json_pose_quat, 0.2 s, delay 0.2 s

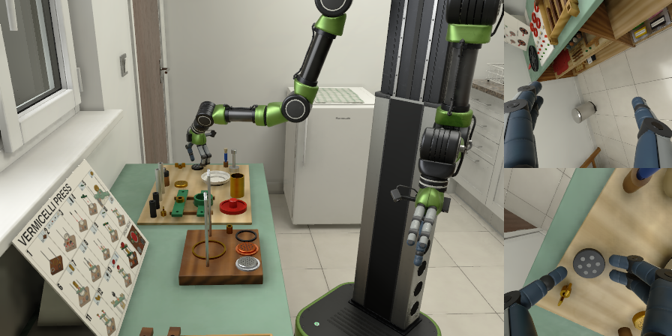R 328 -665 33, -1 -3 -100, 3 100 -3, 56, tips 0 -37 135, 12 36 136, -12 36 136. L 473 363 168, 67 24 -70, -66 -24 -71, 126, tips 0 75 145, 12 -74 147, -12 -74 147. Base. Camera 1292 731 683, -62 -69 -37, -74 67 1
{"right": {"position": [0.328, -0.665, 0.033], "rotation": [0.002, -0.015, -1.000, 0.017], "gripper": 0.056, "thumb": [0.000, -0.037, 0.135], "index": [0.012, 0.036, 0.136], "middle": [-0.012, 0.036, 0.136]}, "left": {"position": [0.473, 0.363, 0.168], "rotation": [0.317, -0.754, 0.531, -0.221], "gripper": 0.126, "thumb": [0.000, 0.075, 0.145], "index": [0.012, -0.074, 0.147], "middle": [-0.012, -0.074, 0.147]}, "base": [0.000, 0.000, 0.000]}

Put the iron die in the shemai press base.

{"right": {"position": [0.330, -0.665, 0.018], "rotation": [0.002, -0.015, -1.000, 0.012], "thumb": [0.000, -0.037, 0.134]}}
